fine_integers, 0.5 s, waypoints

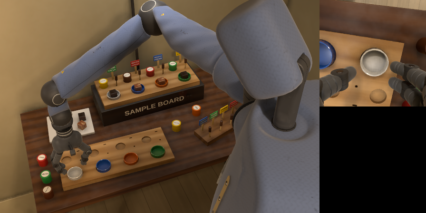R 766 -350 73, 1 0 -100, 78 62 1, 58, tips 0 -41 177, 15 40 178, -15 40 178. Base. Camera 110 559 1298, 23 -71 -66, -96 -27 -4
76599,-34970,7266,13610,28211,47,5776,0,-4052,17656,1517,3968,17816,-1517,3980,17789,0,0,0

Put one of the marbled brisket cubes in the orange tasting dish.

82452,-43751,9148,9645,29865,74,4237,0,-3066,17563,1517,3098,17720,-1517,3211,17693,-5,1,1
